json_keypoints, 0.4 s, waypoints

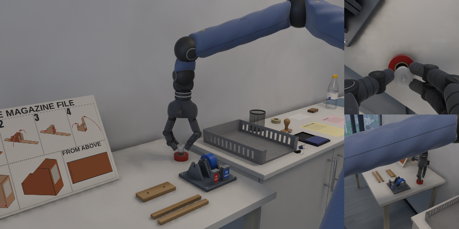R 801 -84 59, 3 2 -100, 83 56 3, 23, tips 0 -23 176, 15 22 178, -15 23 177. Camera -73 678 513, 74 -61 -28, -64 -77 -1
{"arm": {"points": [798.2, -85.8, 178.9, 783.3, -95.6, 58.3, 819.2, -71.5, 59.7], "thumb": [0.0, -23.1, 175.7], "index": [15.2, 21.7, 177.6], "middle": [-15.2, 23.5, 177.4]}}

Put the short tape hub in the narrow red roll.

{"arm": {"points": [797.1, -85.6, 169.8, 788.4, -91.3, 49.4, 812.1, -75.4, 50.3], "thumb": [0.0, -11.2, 171.7], "index": [15.2, 12.1, 174.6], "middle": [-15.2, 13.7, 174.4]}}
